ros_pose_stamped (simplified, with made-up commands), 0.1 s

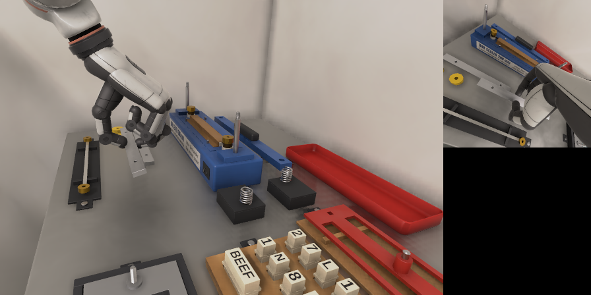R 493 52 49, -13 13 -98, 91 -39 -17, 5, tips 24 45 155, 26 79 156, 9 64 89, -15 61 79, -31 59 72. Base. Camera 270 -430 266, 64 67 -38, 73 -68 5
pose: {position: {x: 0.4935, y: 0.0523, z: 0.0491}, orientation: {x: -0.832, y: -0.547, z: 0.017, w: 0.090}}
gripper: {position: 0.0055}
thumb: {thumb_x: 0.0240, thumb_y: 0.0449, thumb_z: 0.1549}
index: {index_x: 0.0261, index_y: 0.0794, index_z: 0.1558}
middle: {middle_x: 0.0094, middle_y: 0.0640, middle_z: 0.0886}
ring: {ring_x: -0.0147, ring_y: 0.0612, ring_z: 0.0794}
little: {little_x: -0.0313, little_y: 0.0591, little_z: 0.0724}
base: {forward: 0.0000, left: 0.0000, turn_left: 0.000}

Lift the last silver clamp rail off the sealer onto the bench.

pose: {position: {x: 0.4922, y: 0.0527, z: 0.0117}, orientation: {x: -0.832, y: -0.547, z: 0.020, w: 0.093}}
gripper: {position: 0.0000}
thumb: {thumb_x: 0.0270, thumb_y: 0.0584, thumb_z: 0.1473}
index: {index_x: 0.0271, index_y: 0.0734, index_z: 0.1538}
middle: {middle_x: 0.0094, middle_y: 0.0640, middle_z: 0.0885}
ring: {ring_x: -0.0150, ring_y: 0.0617, ring_z: 0.0790}
little: {little_x: -0.0302, little_y: 0.0591, little_z: 0.0730}
